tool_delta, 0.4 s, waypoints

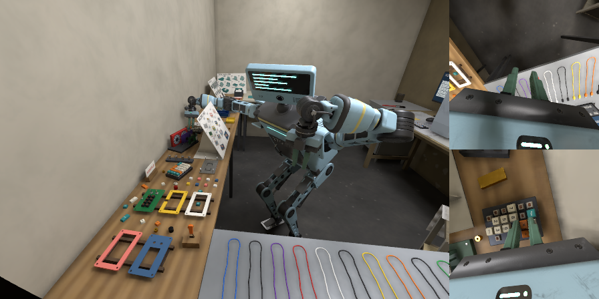R -284 600 1582, -7 90 -44, -98 0 17, 18. L 271 394 637, 1 100 1, 76 0 -65, 26. Base. Camera 645, 0 46 89, 100 1 0

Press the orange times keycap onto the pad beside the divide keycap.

R508499494500501500514 B500500500
